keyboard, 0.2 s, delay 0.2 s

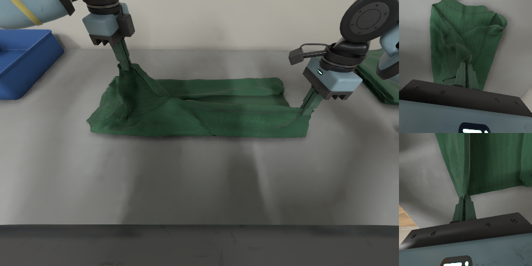R 289 311 286, 0 99 -12, 1 12 99, 3. L -201 244 391, -4 100 -3, 10 3 99, 3. Base. Head 0 56. Camera 394, 0 83 56, 100 0 0

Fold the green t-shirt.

R> d1 f9 w9 k2 x3 L> f22 w12 k3 e4 j1 z3
